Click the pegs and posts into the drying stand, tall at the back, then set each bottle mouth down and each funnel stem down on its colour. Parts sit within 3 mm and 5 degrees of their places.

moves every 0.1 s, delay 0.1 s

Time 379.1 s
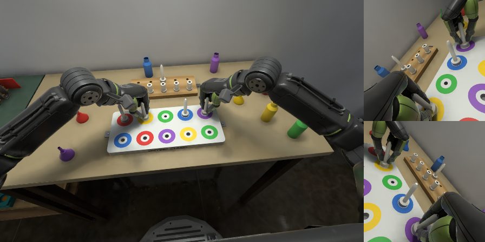C553 R525612347491600497435496576000t515537624i516558626m507545563r490543556l478542551e606586292 L470610343513599500452506413001t516466624i517445626m507455563r490457556l478458550e394589279

R500508500 L500507499
L500507499
hold
Rt501507498i502491497 Lt501494499i501507498
R500504500t500502499i500497499 L500503499t500498499i500502499
R500497500t500499500i500501500 L500498499t500501500i500499500
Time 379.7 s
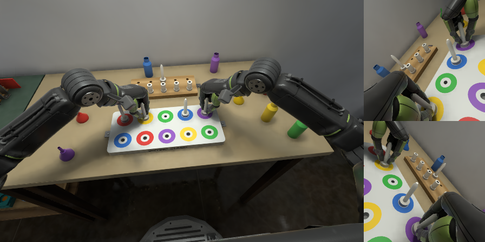C553 R525612347491600497435497576000t516537624i516558626m507545563r490543556l478542551e606586292 L470611343513599499452506413001t516465624i516444626m507455563r490457556l478458550e394589279

R500485499t500496500i500503500 L500486500t500504500i500497500
R500470500t500495500i500505500 L500471500t500505500i499495500
R502457503501500499500t500485500i499515499m500499505r500498504l501498502 L501458502t500511500i499488499m500501505r500502504l501502502
R504453509501500497500t500488500i499512499m500499504l501497503 L502455508m500501504l500502505
